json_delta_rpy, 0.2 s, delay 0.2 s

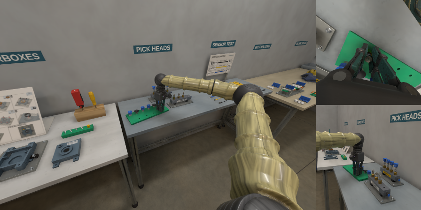R 773 -435 899, 0 0 -100, -30 95 0, 14. Camera 128 -45 1425, 73 -41 -55, -50 -87 0

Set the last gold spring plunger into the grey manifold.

{"arm": {"position": {"x": 1.0, "y": -17.2, "z": 37.4}, "rotation": {"roll": 0.1, "pitch": 0.0, "yaw": 14.4}, "grip": 0.00}}
